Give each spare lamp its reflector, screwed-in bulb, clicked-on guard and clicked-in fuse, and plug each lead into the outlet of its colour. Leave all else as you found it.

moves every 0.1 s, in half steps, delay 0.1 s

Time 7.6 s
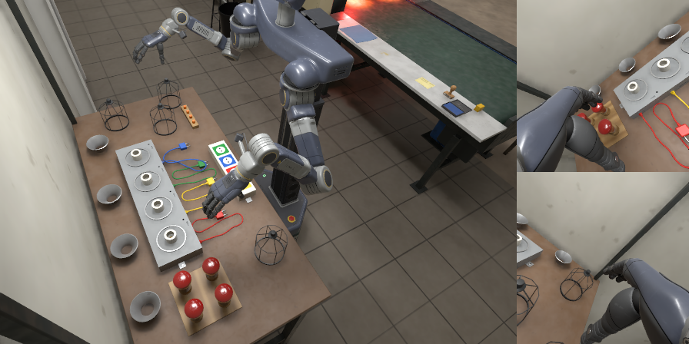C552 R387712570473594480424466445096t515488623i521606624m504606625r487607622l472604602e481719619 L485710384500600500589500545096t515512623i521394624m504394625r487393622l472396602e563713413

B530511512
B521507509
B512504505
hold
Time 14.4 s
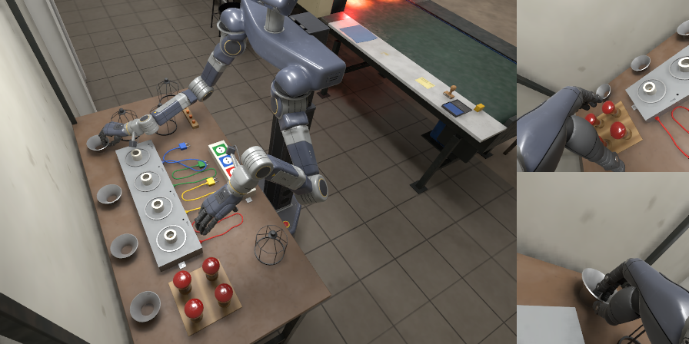C552 R345770498447585501415447501003t515534624i524552626m506553625r490540566l479539560e447734557 L482710373500600500588500548096t515512623i521394624m504394625r487393622l472396602e557713403

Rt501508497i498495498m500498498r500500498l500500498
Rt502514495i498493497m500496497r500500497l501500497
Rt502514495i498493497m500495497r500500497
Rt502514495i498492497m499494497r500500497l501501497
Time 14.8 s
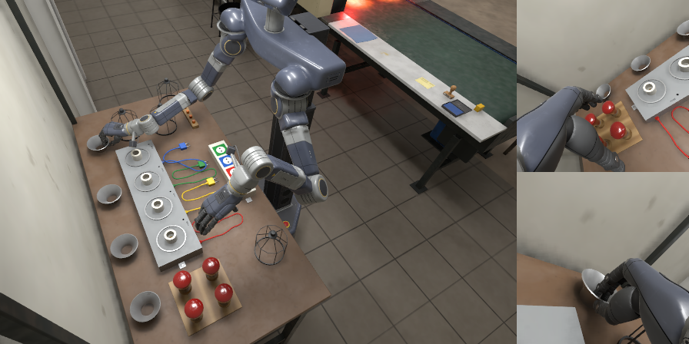C552 R345770498447585501415447501000t515537624i524551625m506552624r490540564l479539557e447734557 L482710373500600500588500548096t515512623i521394624m504394625r487393622l472396602e557713403

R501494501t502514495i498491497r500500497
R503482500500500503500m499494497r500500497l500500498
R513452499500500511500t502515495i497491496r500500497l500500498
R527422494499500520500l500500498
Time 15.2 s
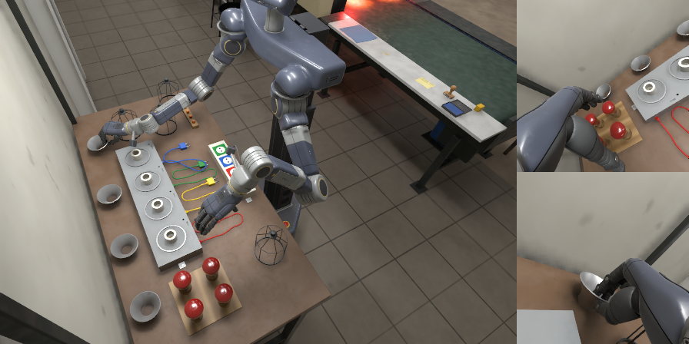C552 R346768497445584501416445501000t515537624i525550626m506552624r490540561l479540555e447734557 L482710373500600500588500548096t515512623i521394624m504394625r487393622l472396602e557713403

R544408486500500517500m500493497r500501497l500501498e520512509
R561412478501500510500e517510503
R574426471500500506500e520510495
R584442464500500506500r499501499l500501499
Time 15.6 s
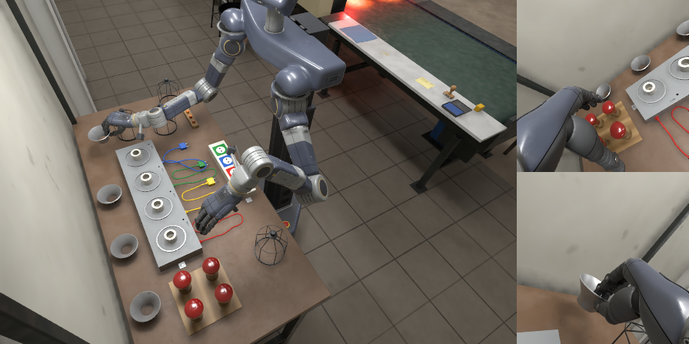C552 R356748493437577501423437501000t515537623i524551625m506552625r490541558l479541552e452737558 L482710373500600500588500548096t515512623i521394624m504394625r487393622l472396602e557713403

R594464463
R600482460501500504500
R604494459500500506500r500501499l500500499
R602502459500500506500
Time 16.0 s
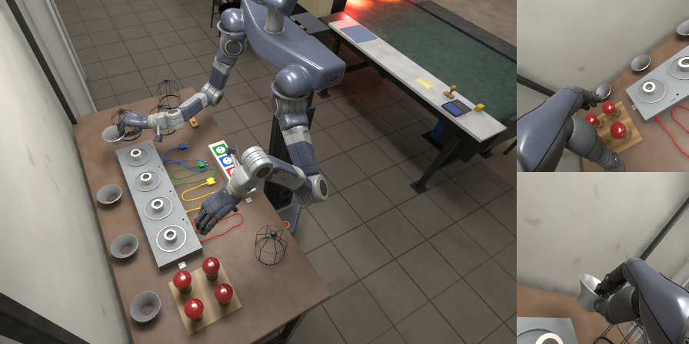C552 R374742486435576501424435501000t515537623i524551625m506552625r490541557l478542552e459740556 L482710373500600500588500548096t515512623i521394624m504394625r487393622l472396602e557713403

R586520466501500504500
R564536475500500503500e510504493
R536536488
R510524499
